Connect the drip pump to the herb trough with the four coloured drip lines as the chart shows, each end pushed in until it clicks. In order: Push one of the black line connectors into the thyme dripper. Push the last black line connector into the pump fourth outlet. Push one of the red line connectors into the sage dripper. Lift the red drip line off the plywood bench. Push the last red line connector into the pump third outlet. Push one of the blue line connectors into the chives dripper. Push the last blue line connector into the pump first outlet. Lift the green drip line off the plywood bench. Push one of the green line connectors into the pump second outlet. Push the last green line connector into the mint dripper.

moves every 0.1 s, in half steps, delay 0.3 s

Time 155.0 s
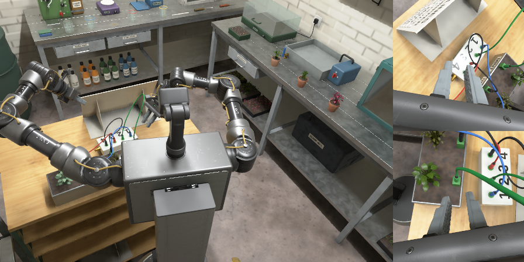C544 R450764526450580467428483568024e548706535 L376740534539583540585485449020e343690444

R605480552554460504500
R611486553553458502500
R614488554553458498500e600474469
R614492556552460495500e593480467
R612494555553460492500e591486463
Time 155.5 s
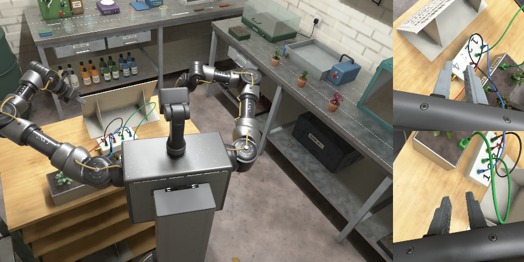C544 R475755538450586491415452520024e571695532 L376740534539583540585485449020e343690444

R605498552553458490500e585496462
R600500549552458486500e576498462
R590502545552460484500e566502463
R581502540550460483500
R565504533545464481500
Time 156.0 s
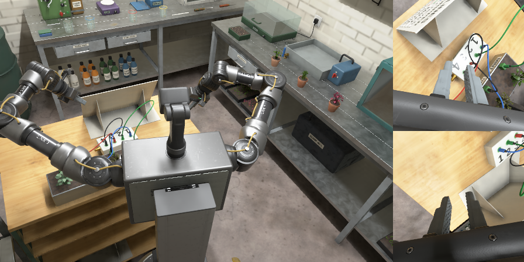C544 R500753551452587512415456471024e595691523 L376740534539583540585485449020e343690444

R550504527539470483500
R532506517528480487500
R520504511517488491500
hold
R502502502502498500500
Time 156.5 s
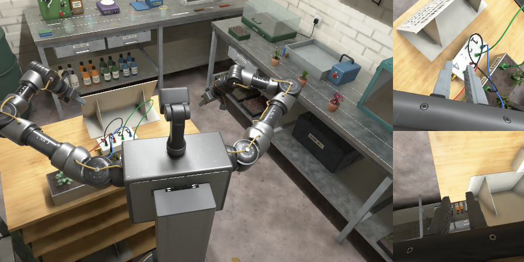C544 R521754561456584532428488432024e609693516 L376740534539583540585485449020e343690444

hold
R500500498500500500500
hold
hold
R500500500
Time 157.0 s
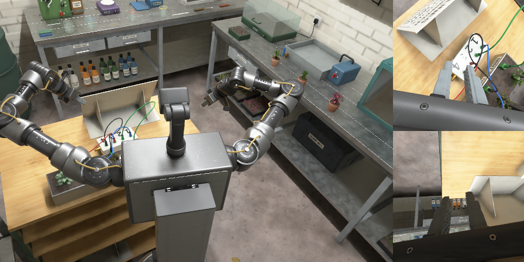C544 R524755563457582538434500425024e611694514 L376740534539583540585485449020e343690444

hold
L498500500
hold
L500502500498500500500
hold
L500500500
hold
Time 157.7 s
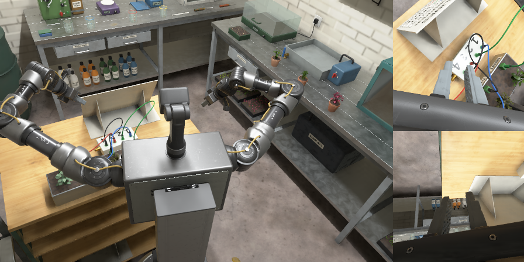C544 R524755563457582538433500425024e611694514 L376740534539583540585485449020e343690444

hold
hold
hold
hold
hold
